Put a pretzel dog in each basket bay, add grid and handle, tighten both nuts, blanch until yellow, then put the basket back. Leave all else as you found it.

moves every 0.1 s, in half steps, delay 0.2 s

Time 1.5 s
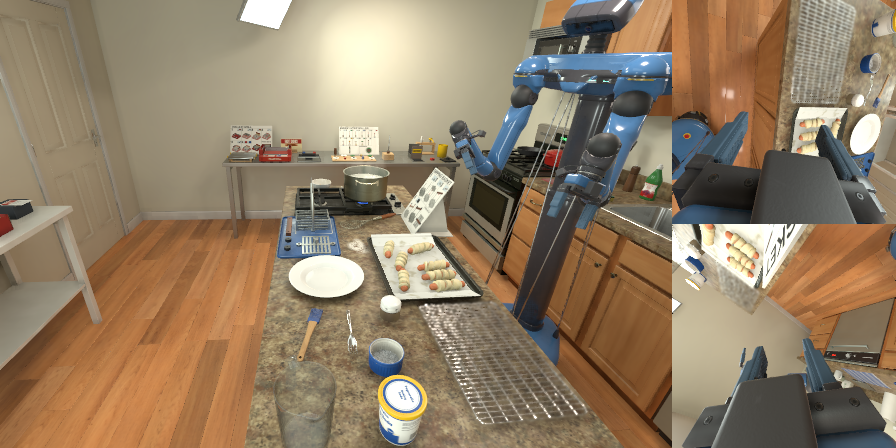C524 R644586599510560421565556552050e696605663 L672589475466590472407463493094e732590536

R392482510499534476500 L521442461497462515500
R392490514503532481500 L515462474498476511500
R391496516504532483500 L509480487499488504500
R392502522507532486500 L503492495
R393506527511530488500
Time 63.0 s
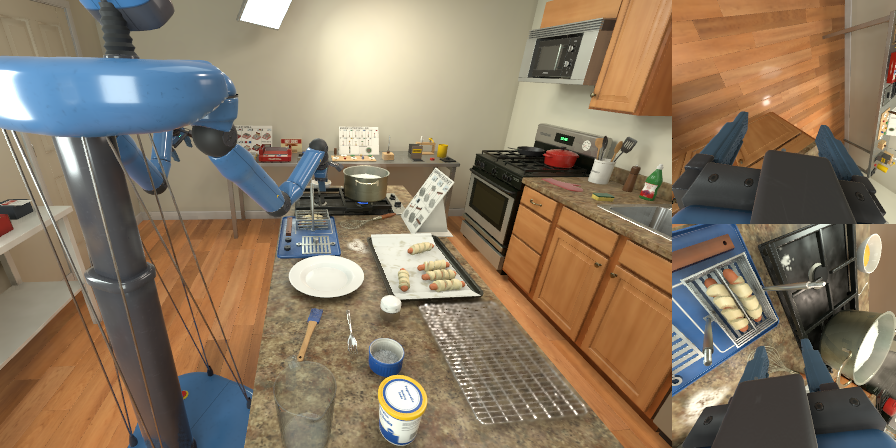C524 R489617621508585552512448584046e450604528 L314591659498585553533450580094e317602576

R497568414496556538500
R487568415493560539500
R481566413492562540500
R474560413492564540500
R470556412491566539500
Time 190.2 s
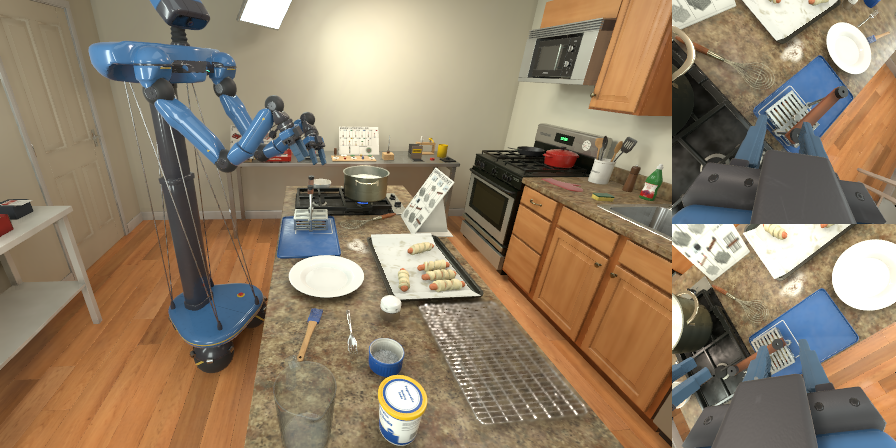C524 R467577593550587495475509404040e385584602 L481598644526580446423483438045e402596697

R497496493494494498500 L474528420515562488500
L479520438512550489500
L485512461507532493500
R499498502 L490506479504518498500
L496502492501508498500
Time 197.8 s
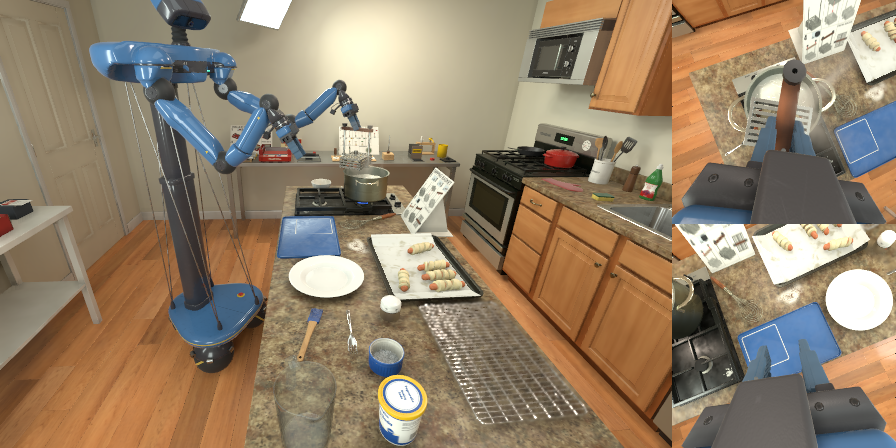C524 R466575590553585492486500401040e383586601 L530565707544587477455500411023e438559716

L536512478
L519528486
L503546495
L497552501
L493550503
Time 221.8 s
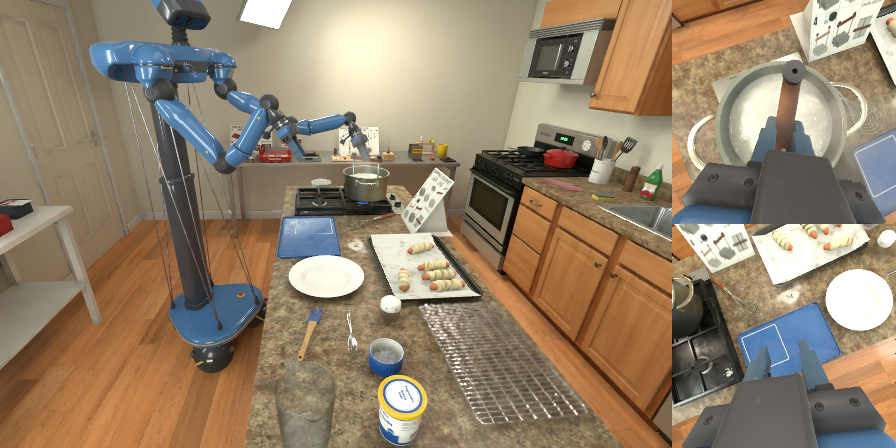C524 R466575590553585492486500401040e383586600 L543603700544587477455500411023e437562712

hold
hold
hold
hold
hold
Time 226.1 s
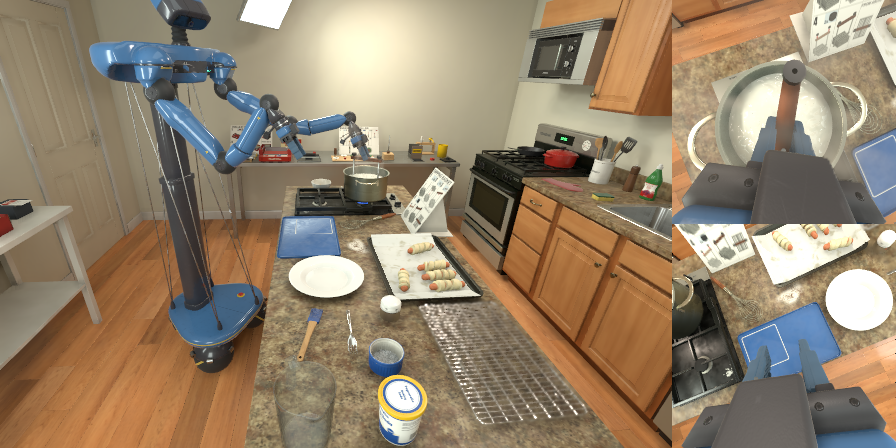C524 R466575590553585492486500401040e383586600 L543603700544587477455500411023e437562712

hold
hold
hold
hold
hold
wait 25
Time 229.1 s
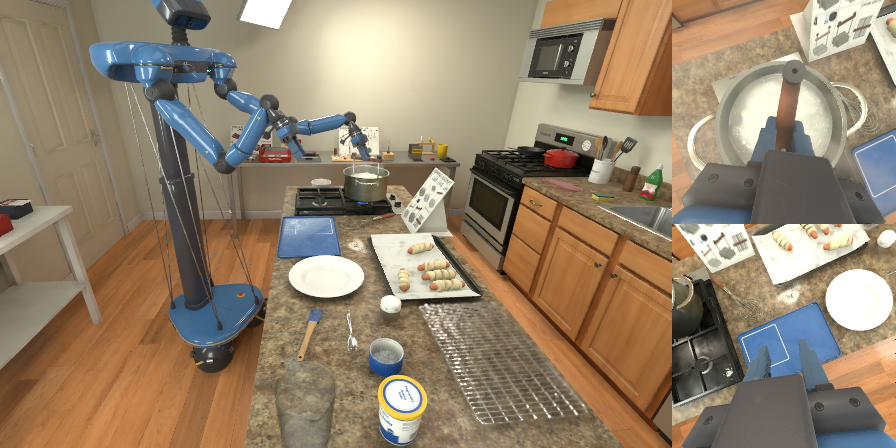C524 R466575590553585492486500401040e383586600 L543603700544587477455500411023e437562712

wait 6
L496482499
L496472499
L497458501
L497452501
L497448501
L496448499
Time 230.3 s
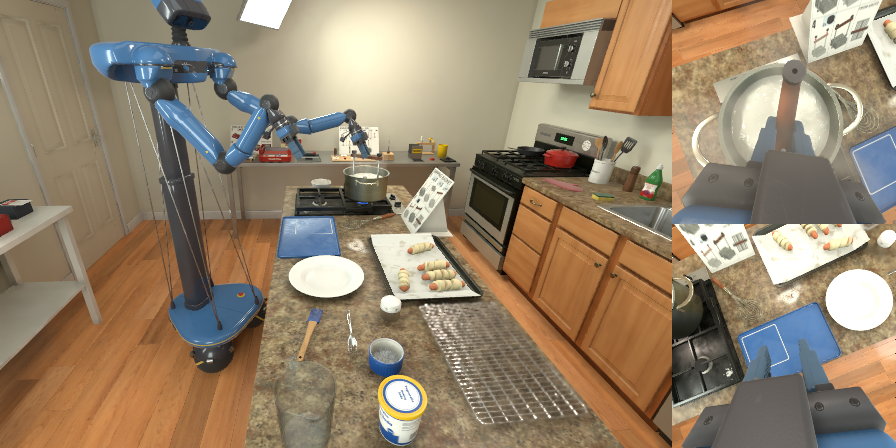C524 R466575590553585492486500401040e383586600 L543599700544587477455500411023e438560712

L497446501
L497448501
L496446499
L496444499
L496442499
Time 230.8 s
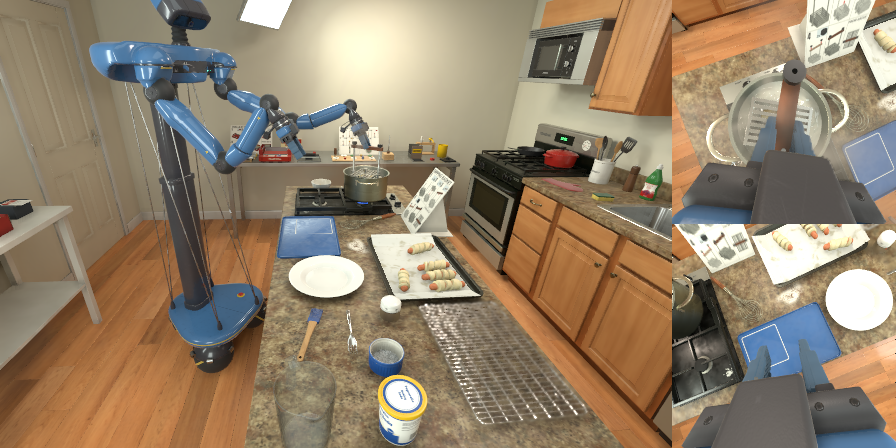C524 R466575590553585492486500401040e383586600 L543586700544587477455500411023e440557712

L497436501
L497432501
L496436499
L496450499
L496466499
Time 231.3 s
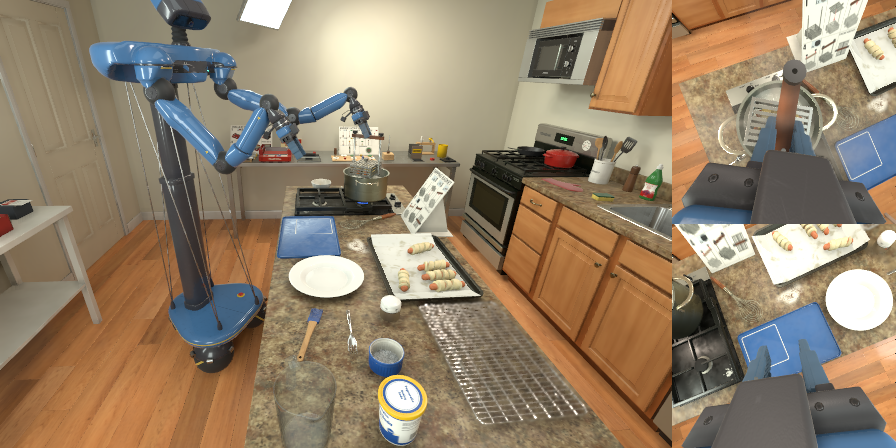C524 R466575590553585492486500401040e383586600 L543572700544587477455500411023e443550712

L496480499
hold
hold
hold
hold
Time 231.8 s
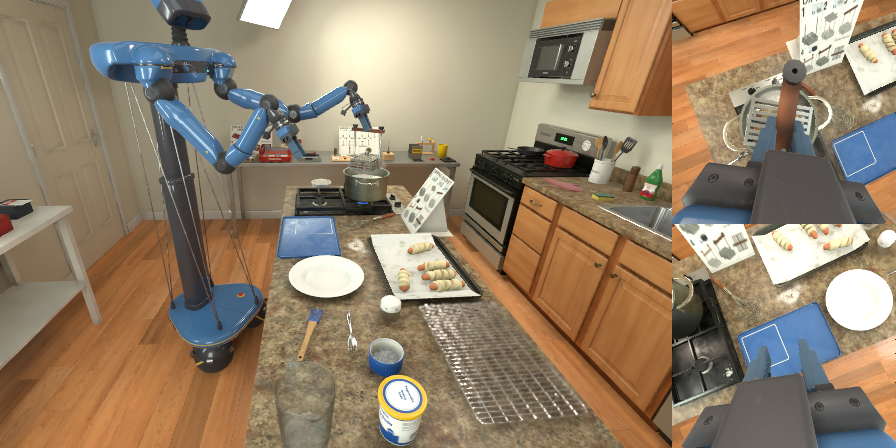C524 R466575590553585492486500401040e383586600 L543565700544587477455500411023e444547712

L494492501
hold
hold
hold
hold
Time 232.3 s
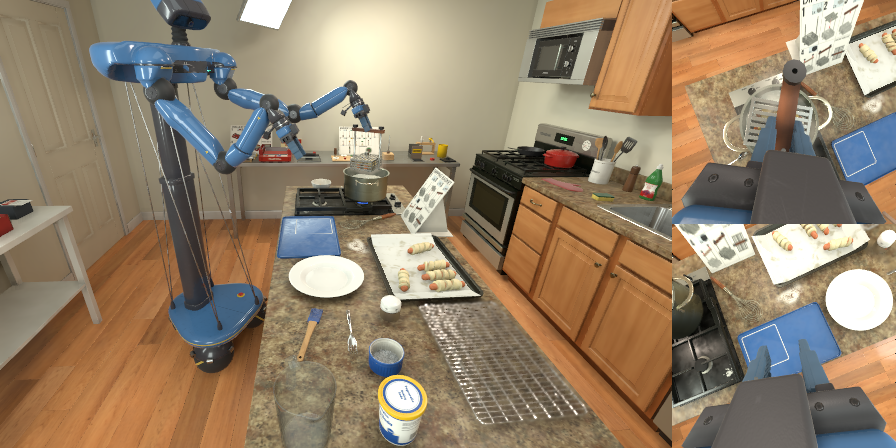C524 R466575590553585492486500401040e383586600 L543565700544587477455500411023e444547712

hold
hold
hold
hold
hold
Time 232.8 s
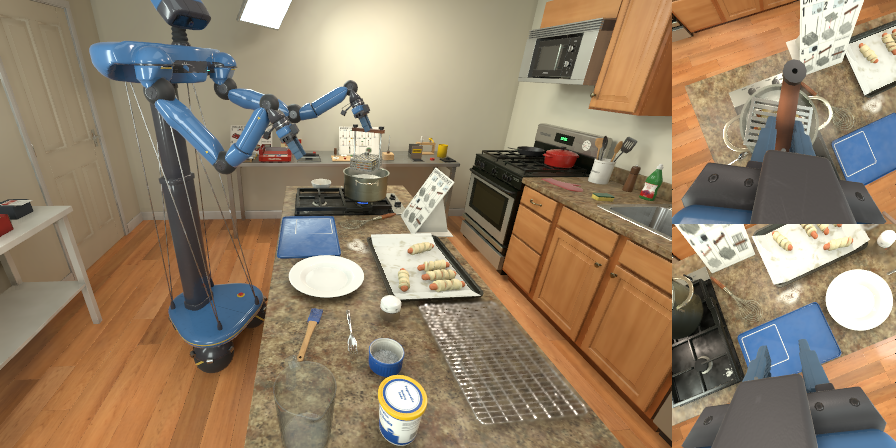C524 R466575590553585492486500401040e383586600 L543565700544587477455500411023e444547712

hold
hold
hold
hold
hold
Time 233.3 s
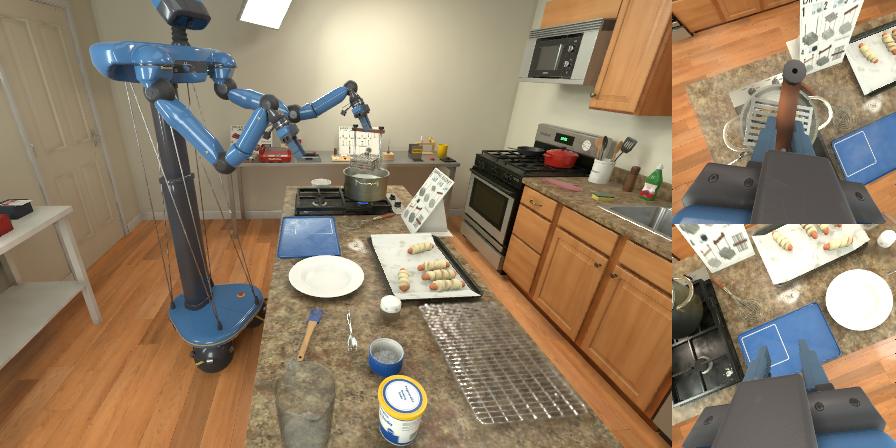C524 R466575590553585492486500401040e383586600 L543565700544587477455500411023e444547712

hold
hold
hold
hold
hold
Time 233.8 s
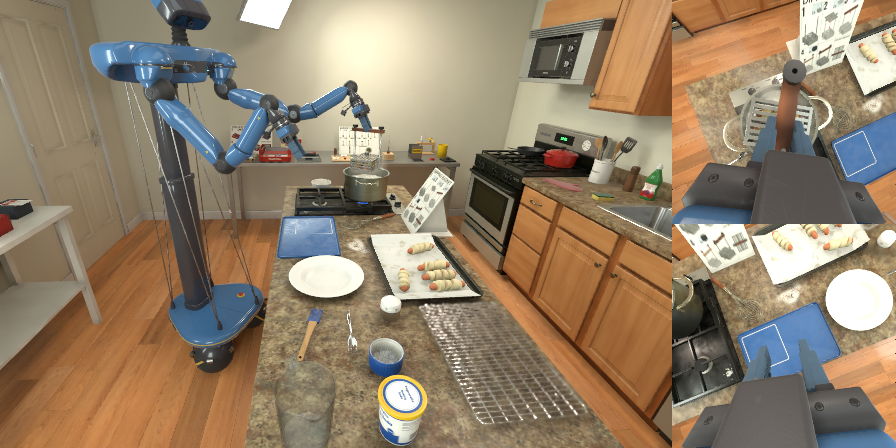C524 R466575590553585492486500401040e383586600 L543565700544587477455500411023e444547712

hold
hold
hold
L489490491501502498500
L483488479501506498500
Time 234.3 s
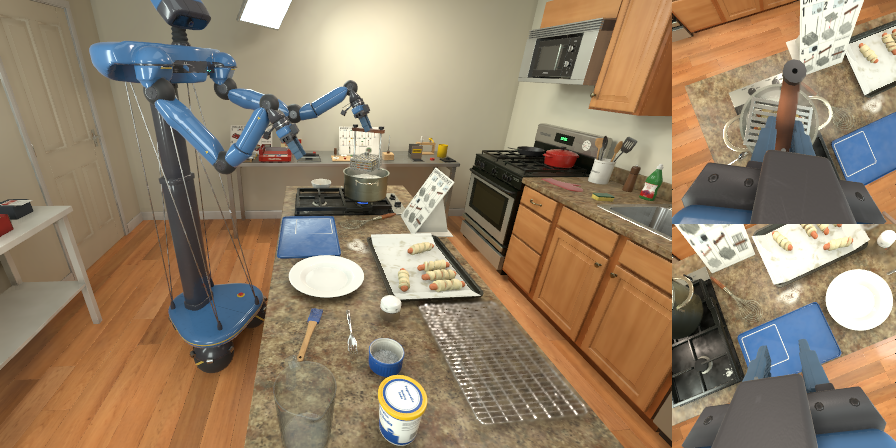C524 R466575590553585492486500401040e383586600 L543565700544587477455500411023e444547712

L473484461498510499500
L465482445498514499500
L457478428498520499500
L449478418498522499500
L448480412500524500500
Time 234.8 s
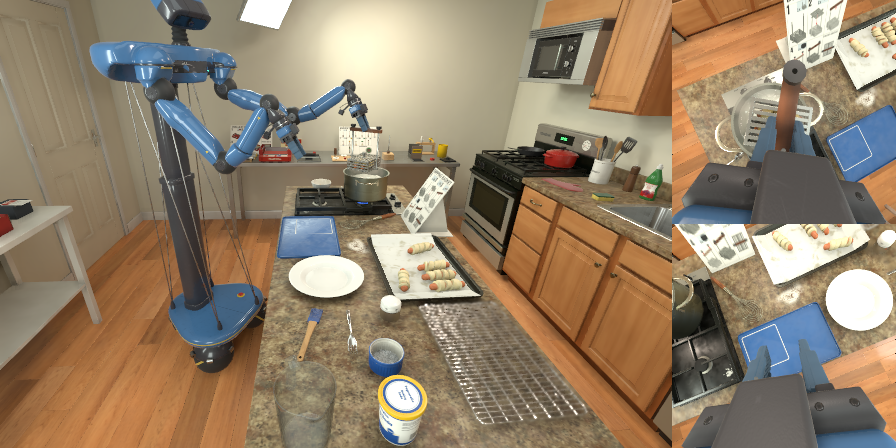C524 R466575590553585492486500401040e383586600 L538564692543587474448500414023e442550708

L450482413501524498500
L448486415499524497500
L445494417498524499500
L442500421500524500500
L440506421500524500500
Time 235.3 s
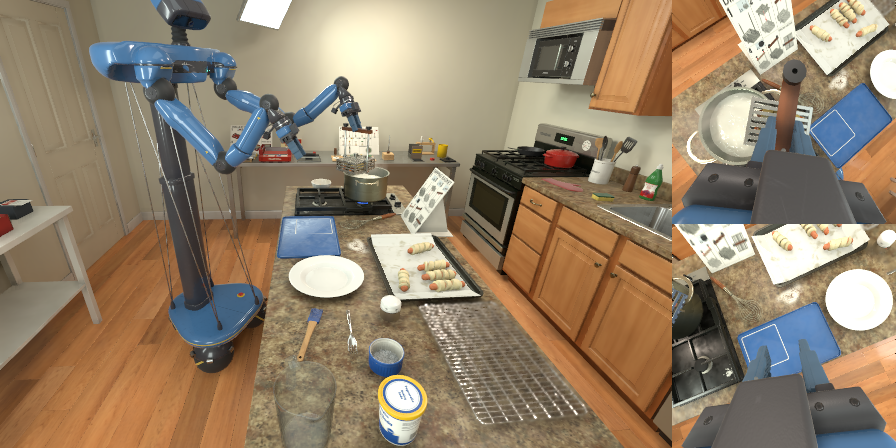C524 R466575590553585492486500401040e383586600 L525560669536587465431500428023e439556698

L439514426498524499500
L438520427498524499500
L437528432500524500500
L437538439500524500500
L437546446500522500500
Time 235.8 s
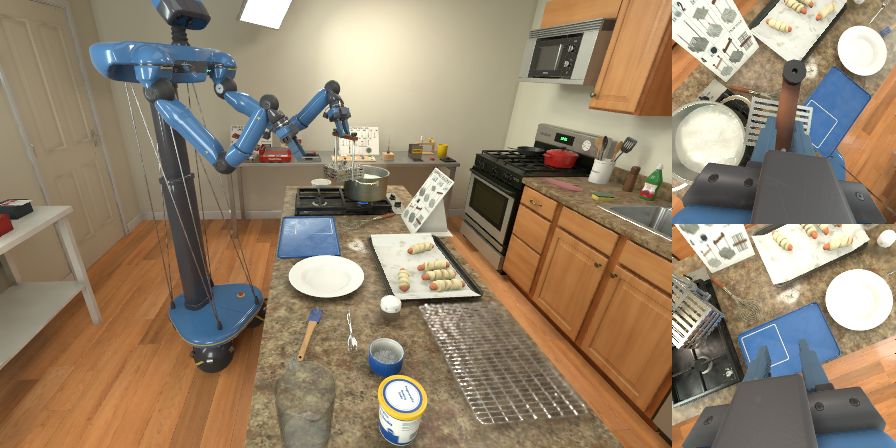C524 R466575590553585492486500401040e383586600 L509565647527586458416500446023e433564689

L438552452500522500500
L441558458500520500500
L443562462500518500500
L443564462500518500500
L445564461499520502500
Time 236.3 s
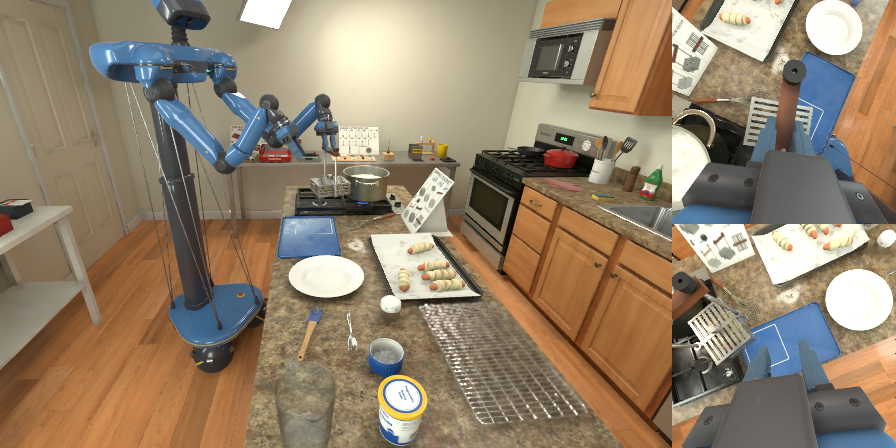C524 R466575590553585492486500401040e383586600 L493580632518586453406501465023e422576684

L446562462499518502500
L451560465500516500500
L462552474502514501500
L472546484502510501500
L484542494
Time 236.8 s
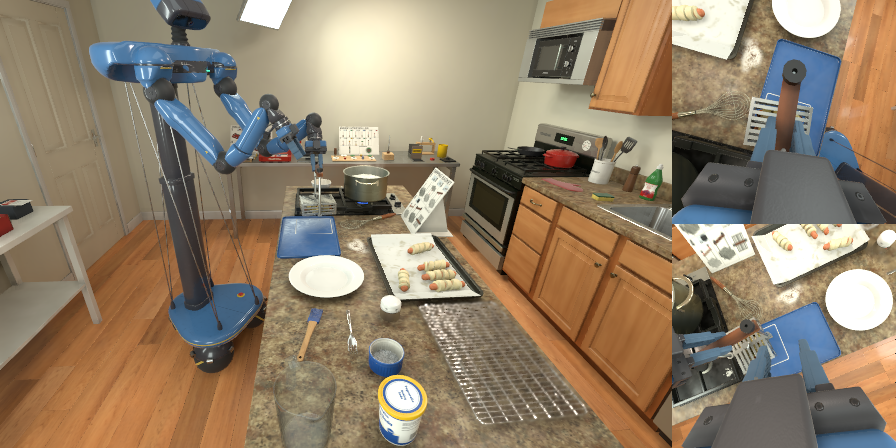C524 R466575590553585492486500401040e383586600 L479600621510586450402501482023e410587683

L493540500
L496532502
L496522502
L496512502
L497508501
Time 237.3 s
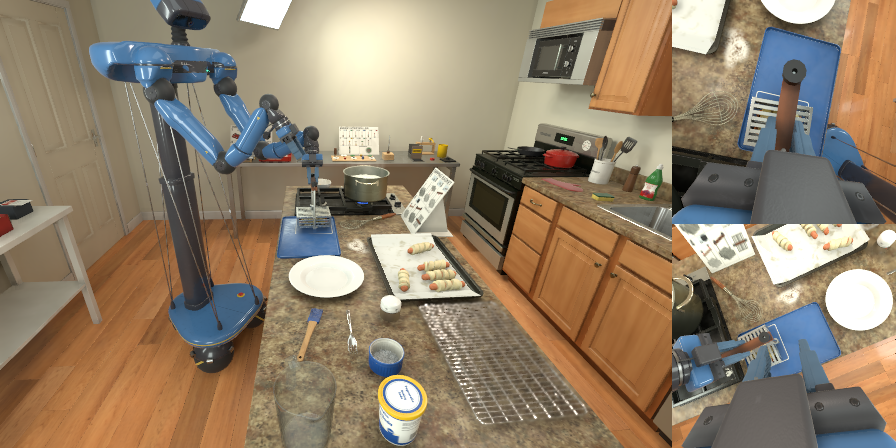C524 R466575590553585492486500401040e383586600 L475614618507587451401500486023e405590684

L497504501
L499502502
L498500503
hold
hold
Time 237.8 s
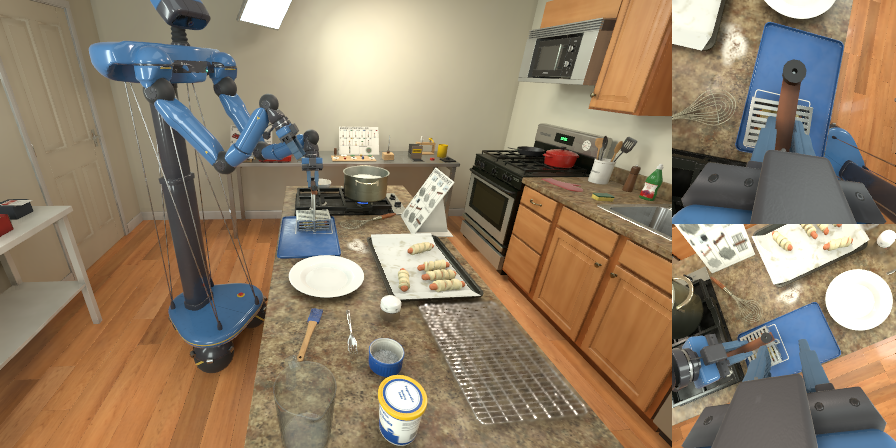C524 R466575589553585492486500401040e383586600 L475617618507587451401500486023e405591684

hold
hold
hold
hold
L499494502
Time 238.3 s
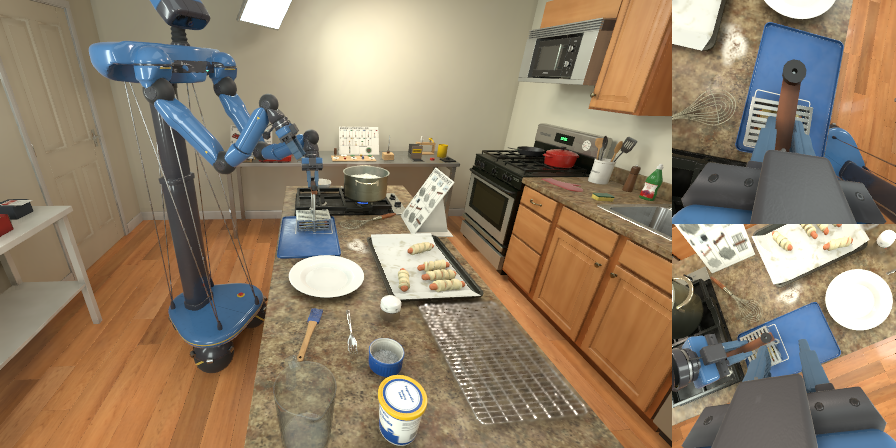C524 R466575589553585492486500401040e383586600 L475617618507587451401500486023e405591684

hold
hold
hold
L499494502
L499494502500500500500
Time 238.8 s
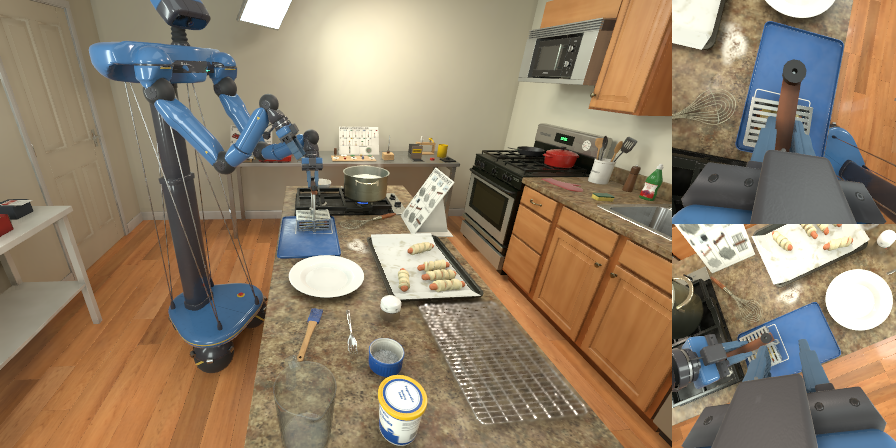C524 R466575590553585492486500401040e383586600 L475617618507587451401500486023e405591684

hold
hold
hold
L497498501498500499537
hold
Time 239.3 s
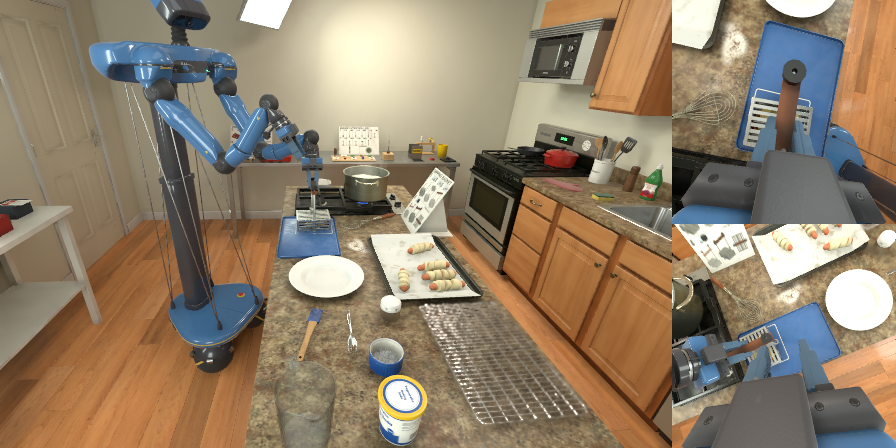C524 R466575590553585492486500401040e383586600 L475617618507587452401500486023e405591684

hold
hold
hold
hold
hold
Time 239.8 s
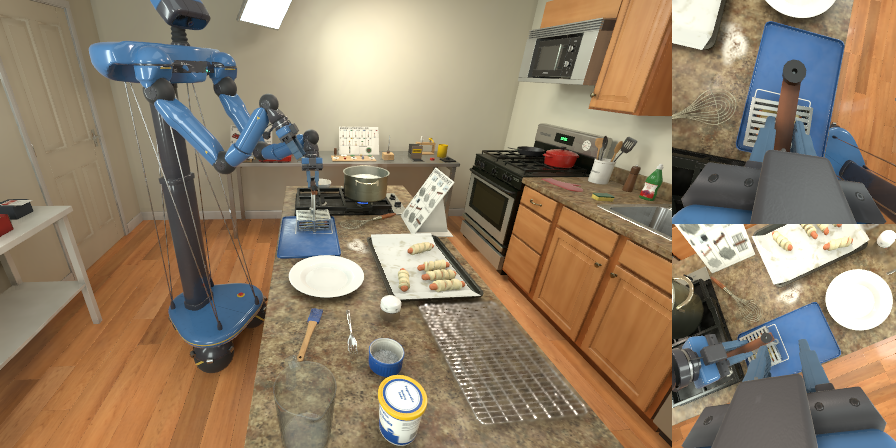C524 R466575590553585492486500401040e383586600 L475617618507587451401500486032e405591684

hold
L500494500
L500480500
L501458503500500500534
L503436509501500498500
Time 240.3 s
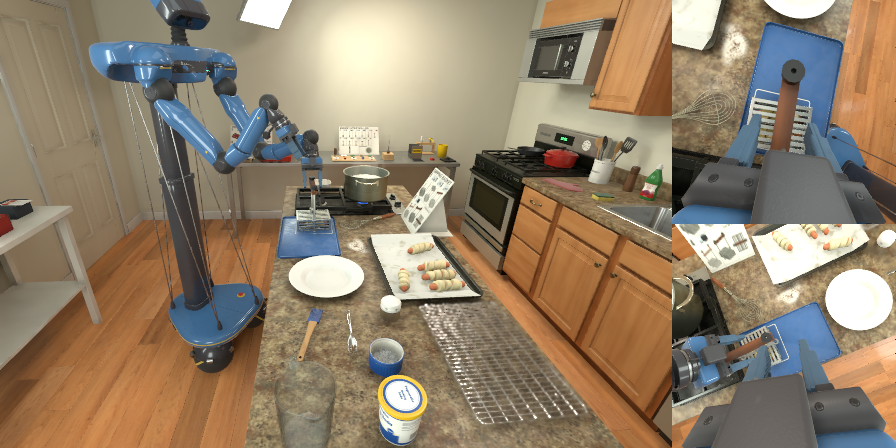C524 R465575590553585492486500401040e383586600 L475616618507587451401500486060e404591684

L510428528505498496500
L519434558511496491500
L525444582514494486500
L526446587516492484500
L524454576514494486500
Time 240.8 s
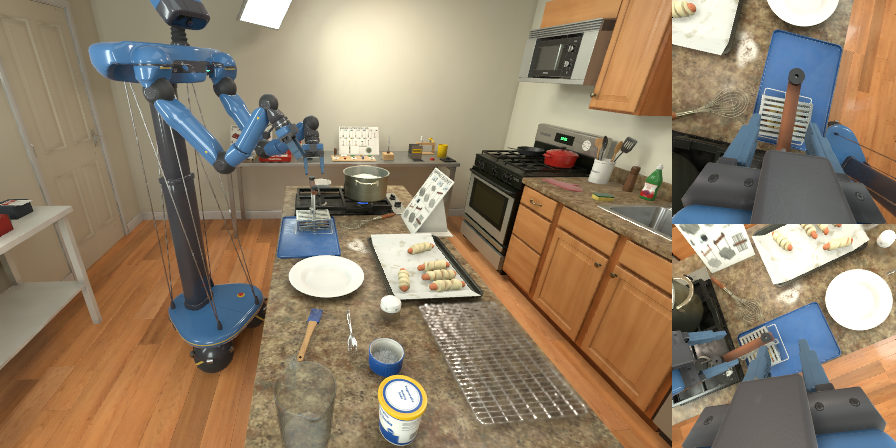C524 R465575589553585493486500401040e383586600 L478601625512588455401505484069e409588684

L518468553511496491500
L509484530506498494500
L504494512504498498500
hold
hold
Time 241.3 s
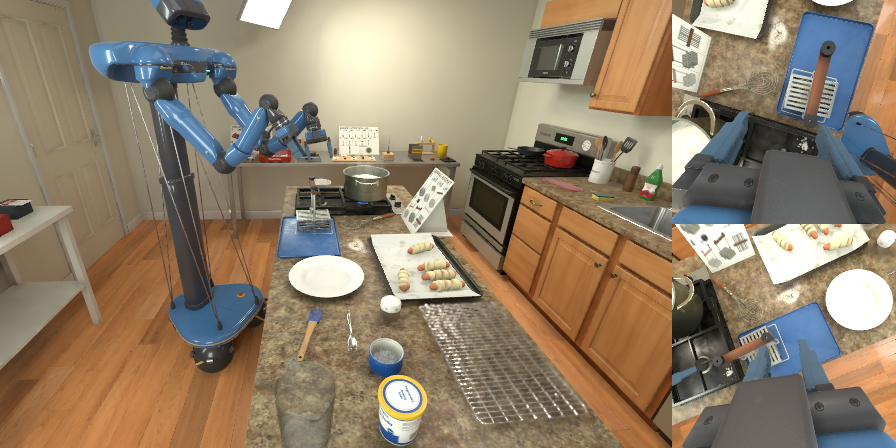C524 R465575590553585492486500401040e383586601 L483590643524590465403518481094e412587687

hold
hold
hold
L502502501
hold
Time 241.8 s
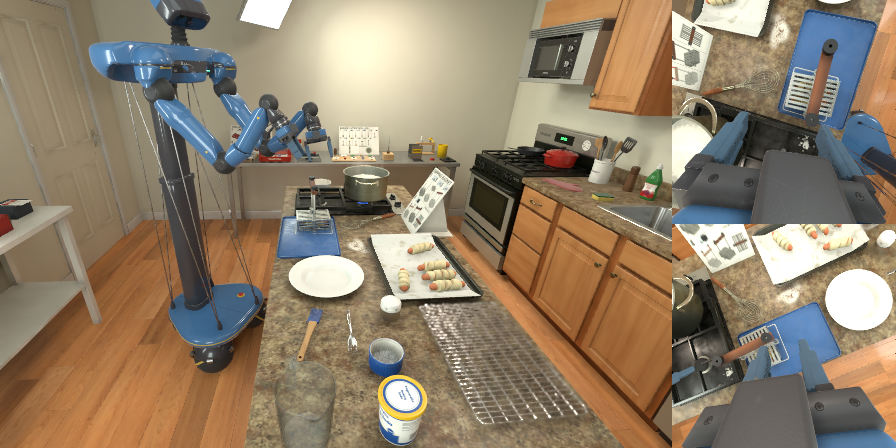C524 R465575590553585492486500401040e383586600 L483590643524591466404518481094e412587687

hold
hold
hold
hold
hold
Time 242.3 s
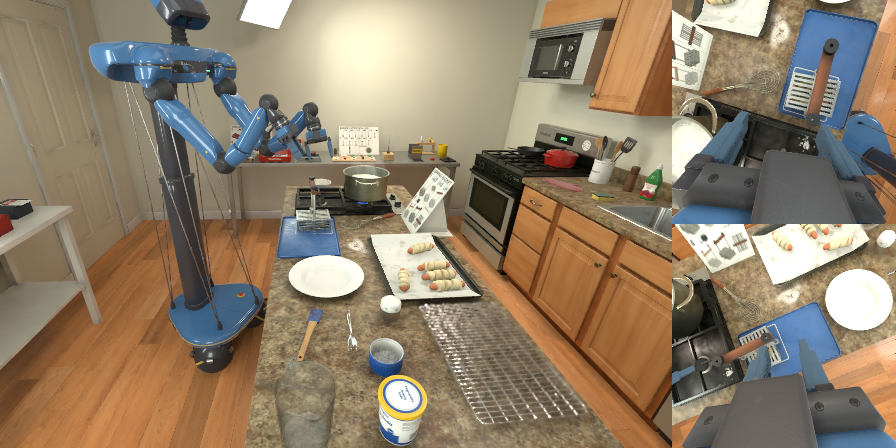C524 R465575590553585492486500401040e383586600 L484591643524591466404518481094e412587687

hold
hold
hold
hold
hold
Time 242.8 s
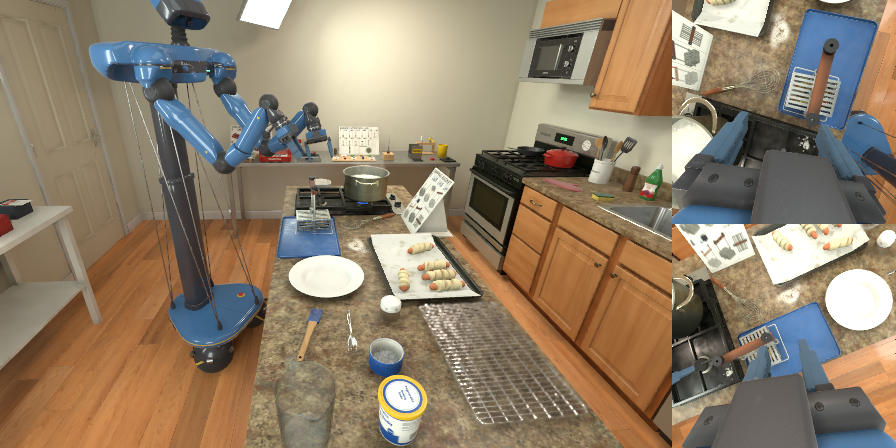C524 R465575590553585492486500401040e383586600 L484591643524591466404518481094e412587687

hold
hold
hold
hold
hold
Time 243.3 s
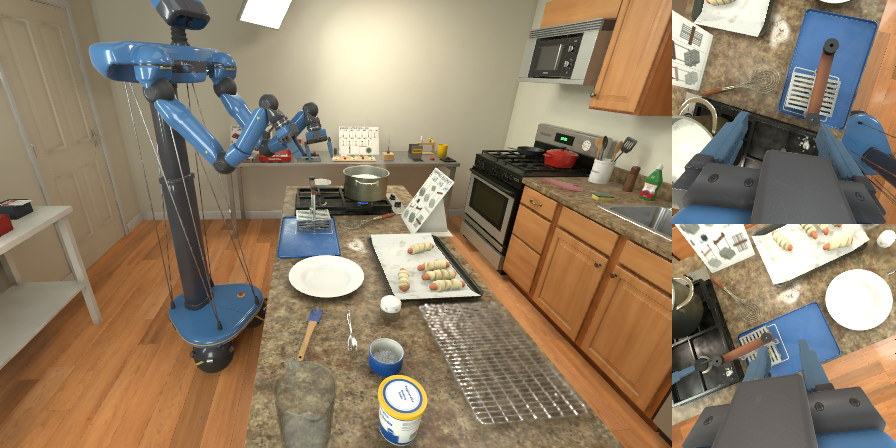C524 R465575590553585492486500401040e383586600 L484591643524591466404518481094e412587687

hold
hold
hold
hold
hold
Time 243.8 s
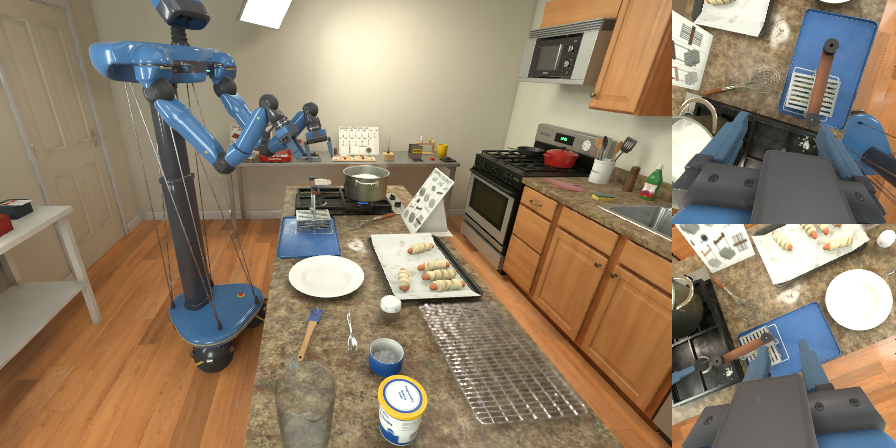C524 R465575590553585492486500401040e383586600 L484591643524591466404518481094e412587687

done
